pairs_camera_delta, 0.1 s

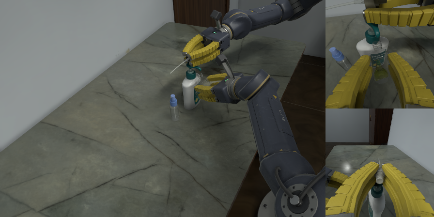R 82 -161 860, -76 58 -30, -61 -47 64, 4. L 144 -74 902, -45 -10 89, 75 -57 32, 36. Camera 1410, -12 -74 -66

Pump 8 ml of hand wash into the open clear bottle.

R: position x=+1 y=+4 z=+4 rotation rx=+0.0 ry=-0.1 rz=+0.0 grip=-4 | L: position x=+0 y=+0 z=+0 grip=-33
